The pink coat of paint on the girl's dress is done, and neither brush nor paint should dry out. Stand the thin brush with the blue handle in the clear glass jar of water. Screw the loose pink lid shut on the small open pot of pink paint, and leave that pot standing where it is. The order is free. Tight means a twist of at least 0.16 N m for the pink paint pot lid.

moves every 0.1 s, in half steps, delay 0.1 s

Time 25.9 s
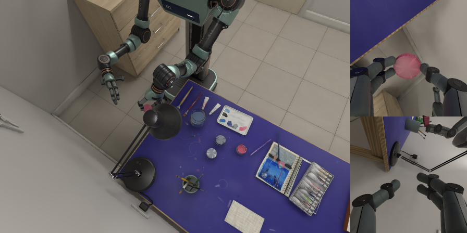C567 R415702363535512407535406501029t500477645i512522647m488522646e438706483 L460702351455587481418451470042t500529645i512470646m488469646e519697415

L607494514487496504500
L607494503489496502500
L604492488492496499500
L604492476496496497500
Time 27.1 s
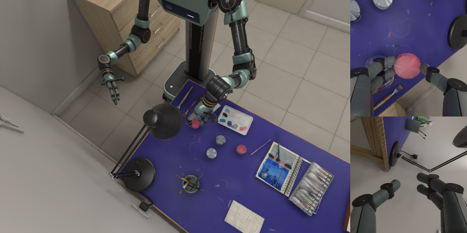C567 R415702363535512407535406501029t500477645i512522647m488522646e438706483 L518701326468592477416462462042t500529645i512470646m488469646e579690392

L577516435516496481500
L581520446513494482500
L588526455513494482500
L592530464511496482500
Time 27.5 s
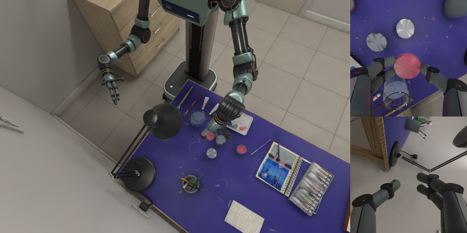C567 R415702363535512407535406501029t500477645i512522647m488522646e438706483 L534705313481597488413478455042t500529645i512470646m488469646e577683385

L594532475511496484500
L597532483509496485500
L597534491506498487500
L596534497506498487500
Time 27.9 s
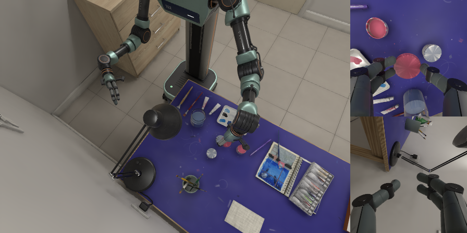C567 R415702363535512407535406501029t500477645i512522647m488522646e438706483 L555712307492600496413491452042t500529645i512470646m488469646e581678383

L585530501506498489500
L567522502506498491500
L538512503
hold
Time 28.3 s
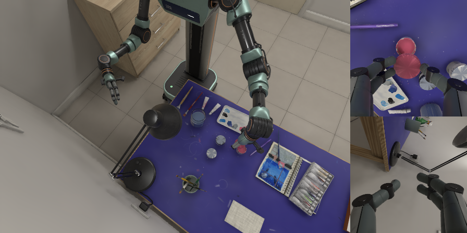C567 R415702363535512407535406501029t500477645i512522647m488522646e438706483 L571719307499600500413499451042t500529645i512470646m488469646e587676384

L504498503498500498500
L500496502
hold
hold
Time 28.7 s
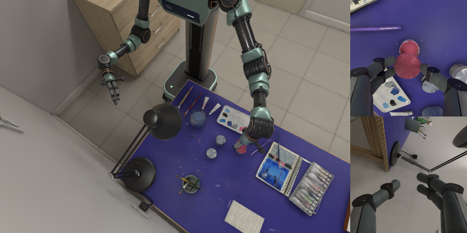C567 R415702363535512407535406501029t500477645i512522647m488522646e438706483 L572719307500600500413500451042t500529645i512470646m488469646e587675384

hold
hold
L495496503
hold
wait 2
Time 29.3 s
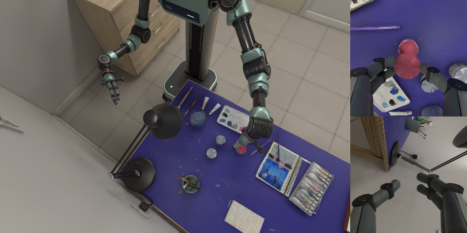C567 R415702363535512407535406501029t500477645i512522647m488522646e438706483 L572719307500600500413500451042t500529645i512470646m488469646e587676384

L503506496492500497500t500484495i500512498m500513497
L506514491487500492500t500478492i500518496m500518496
L506518487484500489500t500477491m500519495
L506518489483500491500t500476491i500519495m500520495
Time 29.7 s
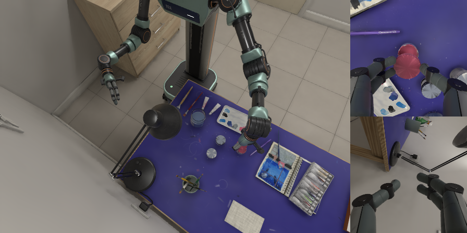C567 R415702363535512407535406501029t500477645i512522647m488522646e438706483 L573721305504600494413500451041t500528645i512470646m488469646e587677385

L503518492487500494500t500477492
L502516498492500497500
L502508498
L505504495502500500500
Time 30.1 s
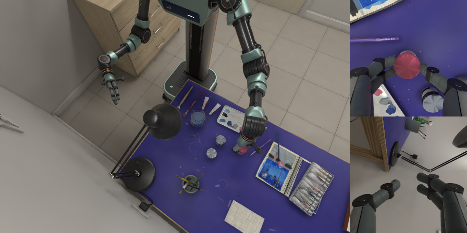C567 R415702363535512407535406501029t500477645i512522647m488522646e438706483 L573725303508599487413500451041t500528645i512470646m488469646e588679387

L505500495509498506500
L503504496516500511500
L502512498516500511500
L500518500515500509500
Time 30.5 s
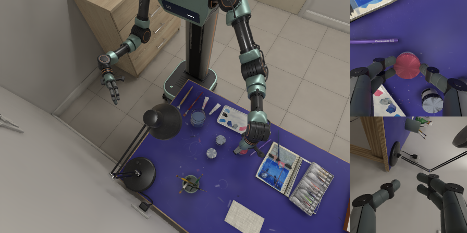C567 R415702363535512407535406501029t500477645i512522647m488522646e438706483 L574727302503600495413500450041t500528645i512470646m488469646e585677384

L499514504
hold
hold
hold
L499512504t500473490i500523494m500523494
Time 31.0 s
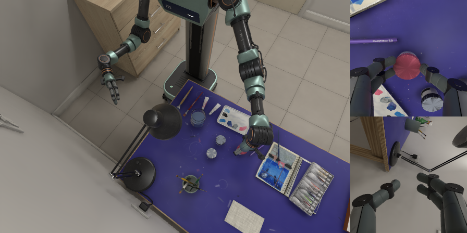C567 R415701363535512407535406501029t500477645i512522647m488522646e438706483 L574728301500600499413500450041t500528645i512470646m488469646e581675381

L499514504502508500500t500469487i500526492m500526492
L499514506502546500500m500527492
L499514506502588500500i500527492
L499514506500610500500
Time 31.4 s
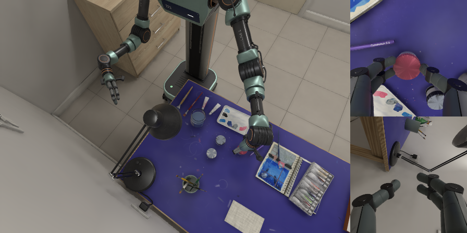C567 R415701363535512407535406501029t500477645i512522647m488522646e438706482 L574728302500600500405500470040t500527645i512470646m488470646e581675381

L499514506500616500500
L501514506500616500500
L501514506502618500500
L501514506502618498500
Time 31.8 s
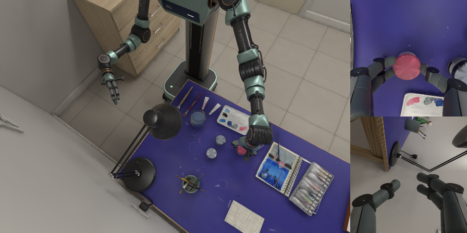C567 R415701363535512407535406501029t500477645i512522647m488522646e438706482 L574728302500600499413500549040t500527645i512471646m488470646e581675381

L501514504500616498500
L501514504500616500500
L501514504502616500500
L501514504502618500500
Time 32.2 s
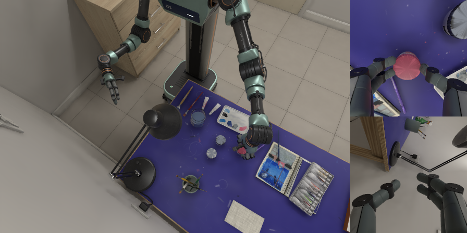C567 R415701363535512407535406501029t500477645i512522647m488522646e438706482 L574728303500600499478501598040t500527645i512471646m488470646e582675382

L502514502500616500500
L502514502500618498500
L502514502500614498500
L500516502502614500500
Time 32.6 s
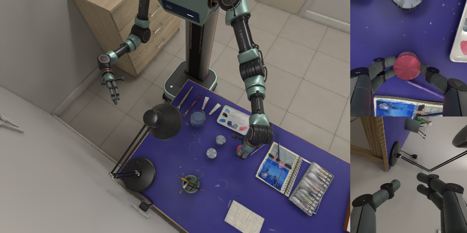C567 R415701363535512407535406501029t500477645i512522647m488522646e438706482 L575728303500600499557501582040t500527645i512471646m488470646e582675382

L500516502502616500500
L500514502502616498500
L500514502500616498500
L500516502500616500500
